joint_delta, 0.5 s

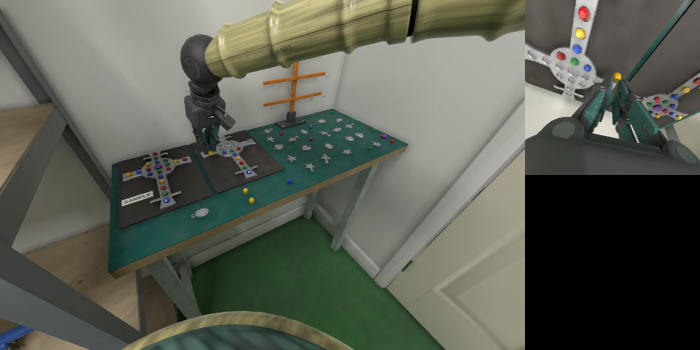R joints 133 -9 81 95 123 56 -152, 466 437 72, 11 31 -94, -94 34 0, 11. Torso joints 260. Camera 123 44 368, 66 39 -64, 51 -86 0

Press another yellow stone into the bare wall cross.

R480447486423490507502489
